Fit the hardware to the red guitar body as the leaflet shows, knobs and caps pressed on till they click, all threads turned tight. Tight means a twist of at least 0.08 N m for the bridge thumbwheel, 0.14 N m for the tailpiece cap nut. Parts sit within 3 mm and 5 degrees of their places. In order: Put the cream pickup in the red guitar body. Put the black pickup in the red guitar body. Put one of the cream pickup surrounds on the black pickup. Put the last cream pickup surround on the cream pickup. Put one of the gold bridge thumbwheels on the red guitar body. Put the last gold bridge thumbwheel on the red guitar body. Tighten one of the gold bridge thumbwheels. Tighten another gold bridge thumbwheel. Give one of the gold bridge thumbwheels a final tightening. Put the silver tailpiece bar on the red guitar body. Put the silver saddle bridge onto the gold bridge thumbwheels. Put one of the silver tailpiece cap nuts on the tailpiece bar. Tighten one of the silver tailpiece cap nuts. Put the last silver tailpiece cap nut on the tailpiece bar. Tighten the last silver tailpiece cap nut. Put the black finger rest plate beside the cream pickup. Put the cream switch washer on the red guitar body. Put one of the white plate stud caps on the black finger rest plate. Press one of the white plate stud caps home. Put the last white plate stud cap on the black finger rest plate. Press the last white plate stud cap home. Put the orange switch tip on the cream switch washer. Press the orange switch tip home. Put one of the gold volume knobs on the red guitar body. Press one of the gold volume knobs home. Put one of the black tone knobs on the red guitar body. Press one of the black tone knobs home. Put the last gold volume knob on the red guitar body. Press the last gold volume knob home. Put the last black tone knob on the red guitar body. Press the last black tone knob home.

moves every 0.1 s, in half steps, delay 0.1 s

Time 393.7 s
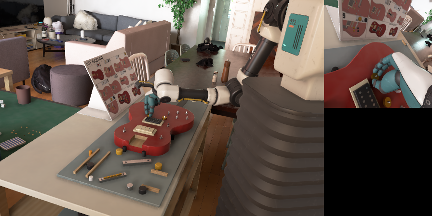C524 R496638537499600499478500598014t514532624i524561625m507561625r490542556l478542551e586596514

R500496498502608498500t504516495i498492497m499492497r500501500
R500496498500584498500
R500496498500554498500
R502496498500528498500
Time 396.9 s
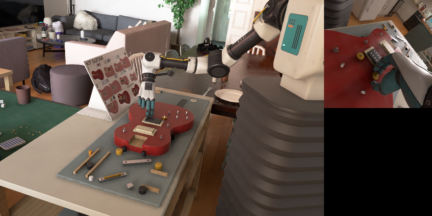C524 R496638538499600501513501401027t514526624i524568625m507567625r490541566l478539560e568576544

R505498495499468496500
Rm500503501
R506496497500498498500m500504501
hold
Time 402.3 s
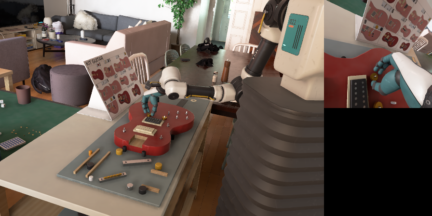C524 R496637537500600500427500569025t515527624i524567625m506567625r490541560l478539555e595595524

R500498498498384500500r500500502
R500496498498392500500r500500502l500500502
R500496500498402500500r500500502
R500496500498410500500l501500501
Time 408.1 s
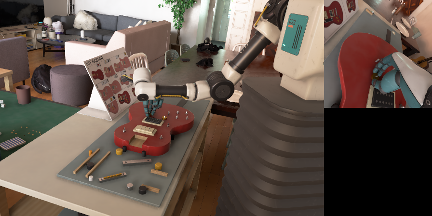C524 R496638537500600500546500589014t515532624i524562625m506561625r490543556l478542551e564588507

R502488498500430500500t500496500i500503500m500503500
R502488498500402500500t500495500i500504500m500504500
R504492497500384500500m500503500
R504494499500376500500m500503500r500499502l500499501
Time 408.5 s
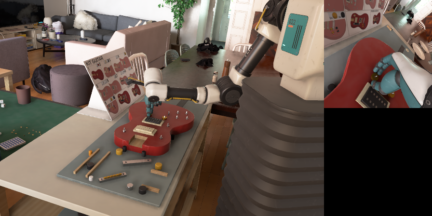C524 R496637537500600500497500600023t514527624i524565625m506565626r490543556l478542551e575593509

R504496499500374502500i500501500r500498506l501498505
R502496500500372502500i500501500r500499504l500499504
R502498500500374500500m500501500r500497504l501498504
R502498500500378500500t501500500i500501500r500498504l501498503
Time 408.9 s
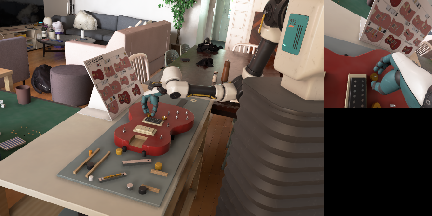C524 R496637537500600501422500562026t514526624i524567625m506567625r490541560l478540555e594595523

R502498498498382500500l501499503
R502496498498390500500l500500502
R500496500498402500500r500500502
R500496500498410500500l500500501
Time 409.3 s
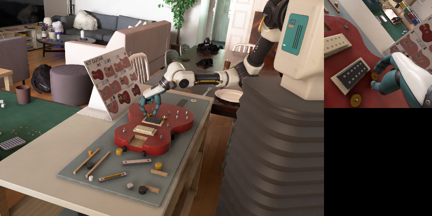C524 R497637537500600502401500489027t515526624i524568625m506568625r490539564l479539559e600585546

R500498500498414498500r500501501
R498496500498416498500r500501501
R498496500498416498500
R500496500498410498500
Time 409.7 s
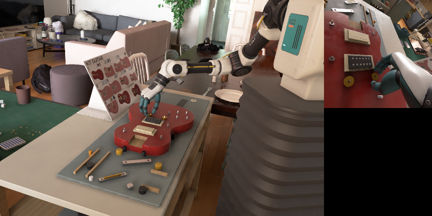C524 R496637538500600502423501436027t515526624i524568625m506568625r490540566l479539559e594576556

R500496498498404498500
R498496498498400498500
R499500496497394496500
R499502496499394496500
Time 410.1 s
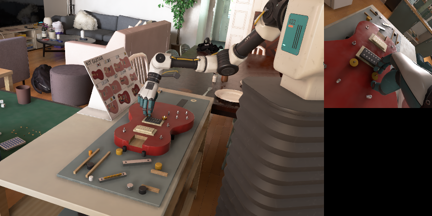C524 R496637538499600501479501402027t515526624i524568625m506568625r490540566l479539559e579575552

R501502494499414496500
R503500495500438498500
R505500495500468498500
Rm500503501
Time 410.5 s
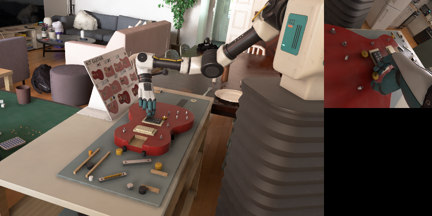C524 R496638538498600500531501405026t515526624i524568625m506565625r490540566l479539559e560575539

Rm500504501
hold
Rt500502500i500498500m500501501
Rt500505500i500495500m500498501
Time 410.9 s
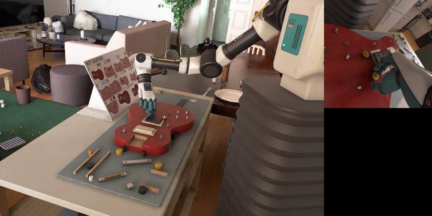C524 R496638538499600500533500406025t515526624i524568625m506565624r490540566l479539559e558574537

Rm500497501
Rt500505500i500495500m500497501
Rt500504500i500495500m500496500
Rt500499500i500499500m500495500
Rt500502500i499498500m500499500
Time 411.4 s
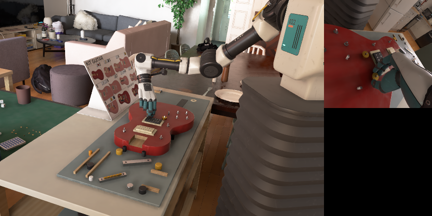C524 R496638537499600500533500406016t515531625i524562626m506561626r490540566l479539559e558574537

Rt501509497i499495498m500497498r500500499
Rt501516495i498492497m500495497r500500497l500500498
Rt501518494i498490497m500493497l501500497
Rt501515496i498491498r500500497
R502496500500514500500t502513496m500494497r500500497l501501497
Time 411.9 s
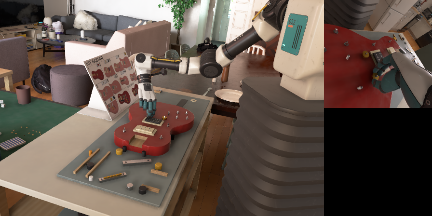C524 R496638538500600500533500406014t515532624i524562626m506561625r490540563l479539557e558574537

R504496499500534500500t502511497i499492498m499495498r500500497
R502498500502566500500t502513496i499491497m499494497r500500497l500500498
R504498499500594500500t502515495m499493497r500500497l500500498
R504498499500606502500t502516495i498490496m500493497l500500498
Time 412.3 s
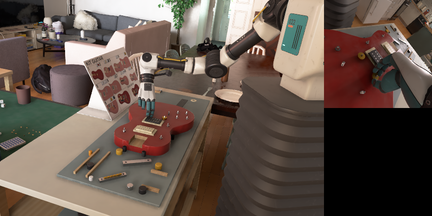C524 R496638538500600501503501400014t515532624i525562626m506560625r491540560l479539554e565576542

R504496499498606502500r499501498l500501498
R504498497498600502500m500492497
R504498497498594500500r500501499l500501499
R504498497500590500500
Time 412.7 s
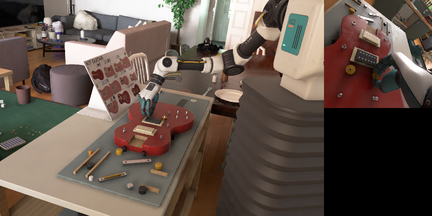C524 R496638538500600501438501422013t515533624i525562625m506561625r490541558l479540552e585575555

R501498496500588502500r500501499l500501499
R501498496500588502500
R501496496500588502500
R501498496500594502500r500501499
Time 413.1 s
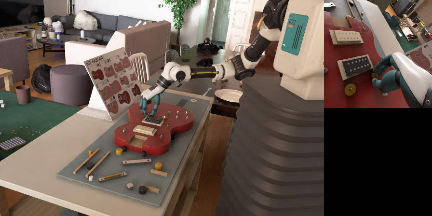C524 R496638538500600500405500470013t515533624i525562625m506561625r490542557l478541551e597579553

R501498496500600502500
R499498496500608500500
R499498496502614500500
R499498496502620500500
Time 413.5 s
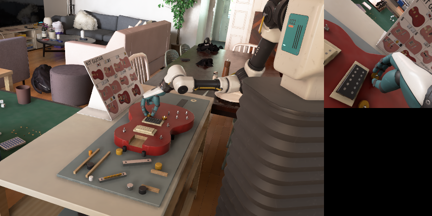C524 R496638537500600499407500537013t515533624i525562625m506560625r490542556l478541551e600590537

R499498496502620500500
R500498498502620500500
R500498498502620500500
R500498498502620500500
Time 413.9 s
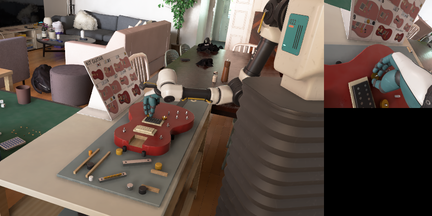C524 R496638537499600499462500593013t515533624i524562625m506560625r490542556l478541551e589596516

R498496498502620498500
R500496498502604498500
R500496498502580498500
R500496498500548500500
